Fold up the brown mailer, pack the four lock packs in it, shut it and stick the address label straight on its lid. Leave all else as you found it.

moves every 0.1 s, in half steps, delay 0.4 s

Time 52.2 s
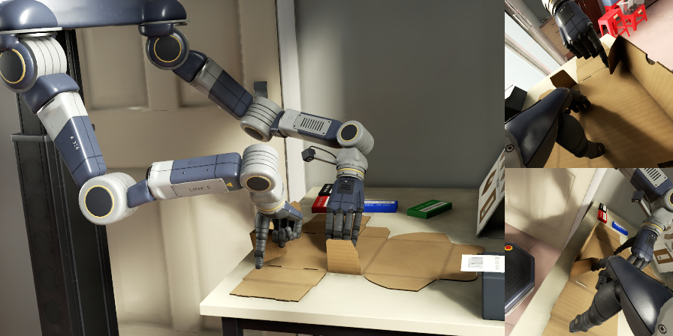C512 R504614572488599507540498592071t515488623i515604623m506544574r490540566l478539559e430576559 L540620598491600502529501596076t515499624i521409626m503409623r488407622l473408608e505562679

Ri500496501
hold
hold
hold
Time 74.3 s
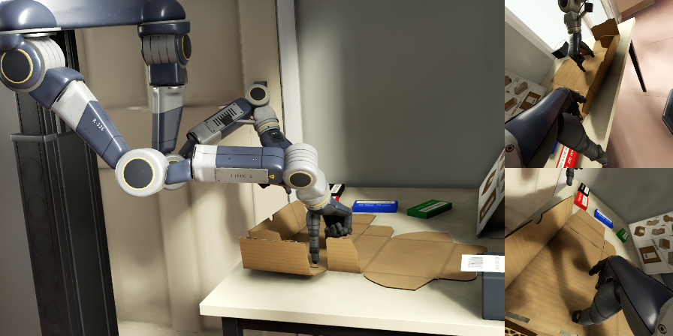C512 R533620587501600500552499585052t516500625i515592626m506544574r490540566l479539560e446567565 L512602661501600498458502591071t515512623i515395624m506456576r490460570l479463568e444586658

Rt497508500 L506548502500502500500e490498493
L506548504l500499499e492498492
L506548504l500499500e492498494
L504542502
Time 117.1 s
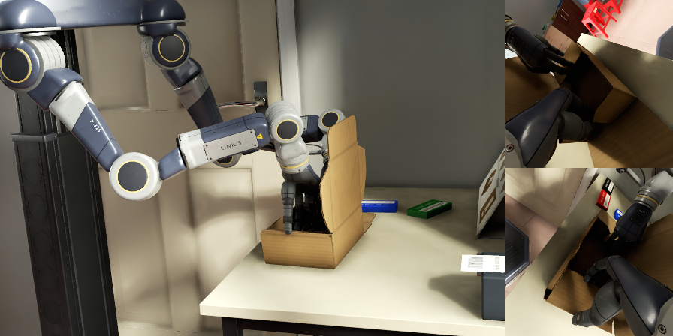C512 R518605584490596475542527586057t514499624i523569624m506573623r490543557l478542551e443568563 L544616622523597488546500589000t518456622i522440628m503448624r490460565l478461560e482578683

R487544475i499487497m499484496
R489528483496502506500t504544492i499488497
R493508490498500504500t504543493m499484497
R494484492504498500500t504541493i499488497m499484497
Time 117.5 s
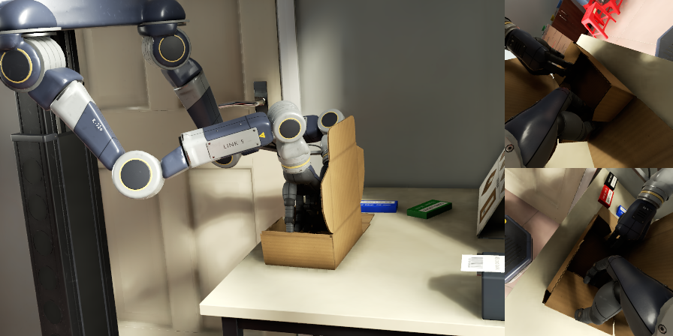C512 R518606583489596472543530586048t513504625i523565623m506570622r490543556l478542551e444568563 L543616622523597488546500589000t518455622i522440628m503447624r490460564l478461560e481578683

R494458492512498493500t504538493m499484496
R491436484525500489500t504532495i499487496m500484495r500501499
R486426471537498486500t503522498i499491497m500487497
R482432461543498484500t502513499i499495498m500491498
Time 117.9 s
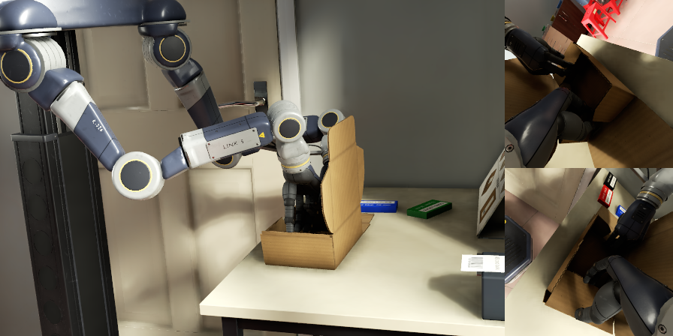C512 R518605583489596473543529586048t513506625i523566624m506572623r490543556l478542551e443568563 L543616621523597488546500589000t518455622i522439628m503448624r490460564l478461559e481578683

R480446455545498482500t501506500i499498499m500494499
R477468451545498482500t501502500i499499500m500495499
R475486447545498480500t500499500i499500500m500496499 Lt498486494m501510495
R473502443545498480500r500499501l501500501 Li500501500
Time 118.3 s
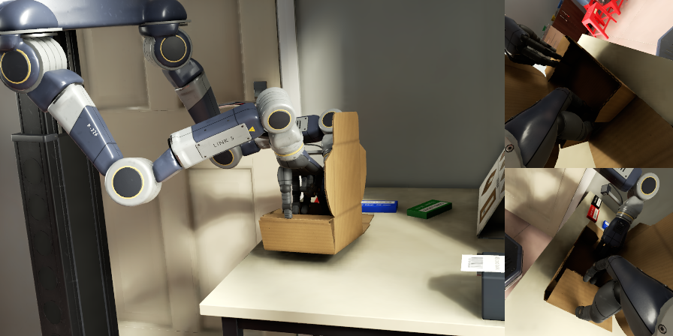C512 R517594580498600492543508590048t514509625i524569625m506574625r490543556l478542551e440570560 L544616621523597488546500589000t519455622i522438628m504448623r490460565l478461560e481578683

R471514441545498480500t500504500i500498500m499495499r500499502
R471518439545500478500t500514499i500493498m499491497l501499502
R473518441543500478500t501527497i499487497m499485496
R480512459527498485500m499484495r500500499l500500499
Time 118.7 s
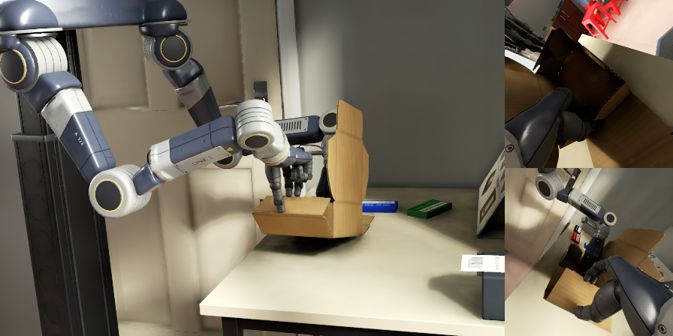C512 R514586571513596527541470586048t516508625i523570625m507573625r490543556l478542551e434574557 L544616621522597488546500589000t519457623i522440628m503447624r490460566l478461560e481578683

R489502481t500524497i499488497m499485495l500501499 Lm503515493
R496498492500500498500t500521498i499488497m500486496 Lt502483493
Rt500515499i500491498m500489497r499501499
Rt499507500i500495499m500492498l500500499
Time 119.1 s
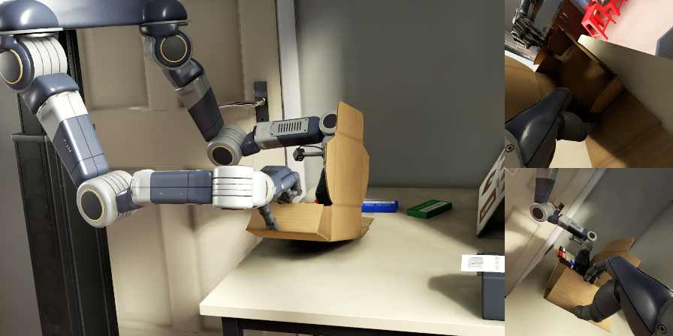C512 R509589561527577558534437570048t516509625i523571625m506574625r490542558l479541552e429576555 L543617621522597488547500588002t517459624i522440628m502444625r490460566l478461560e481578683

R496502494498500498500t499509499i499494498m499491497 L502508504
R494508492502500496500t499514499i499492498m499489497 L502510502
R493516490508498494500t500525497i499487497m499485495 L502510498
R493524488512498493500t501530495i499485496m499483494l500500501 L500510496
